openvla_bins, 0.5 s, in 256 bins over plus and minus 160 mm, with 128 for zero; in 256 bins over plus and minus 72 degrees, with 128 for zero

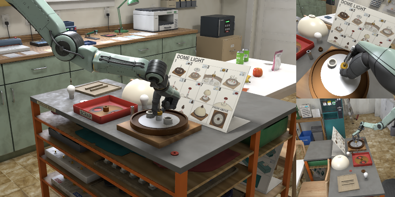R 49 51 1484, -23 82 52, 70 -23 68, 16, tips 19 31 149, 20 80 151, 8 53 90, -13 49 79. Base. Camera 606, -1 -95 -31

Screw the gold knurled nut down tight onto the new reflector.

128 128 128 128 123 126 0 129 136 126 129 118 125 128 128 125 128 128 125 128 128 128
